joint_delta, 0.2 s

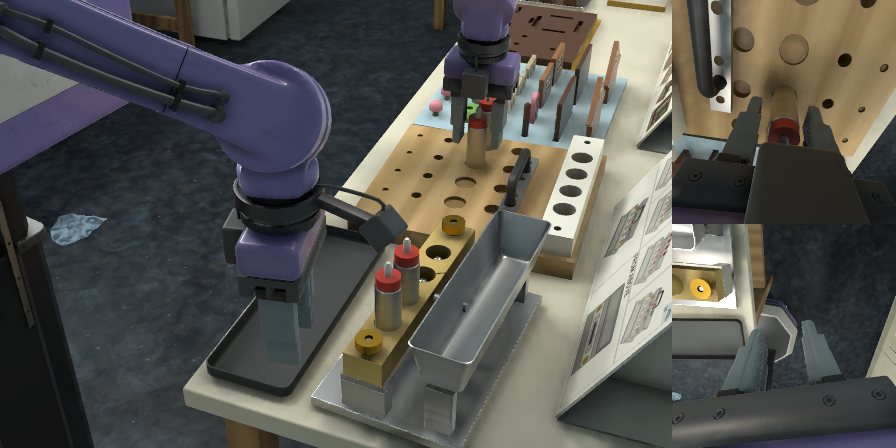R joints 132 10 39 91 121 69 6, 521 -77 196, 0 1 -100, 36 -93 -1, 37. L joints 152 51 -17 101 116 48 86, 412 514 75, 0 0 -100, -98 -21 0, 44. Torso joints 816. Base. Camera 901 -550 724, -47 68 -57, 83 55 -3

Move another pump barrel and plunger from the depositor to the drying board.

R501501500501500499500500 L559476479521508536485500 B500500500
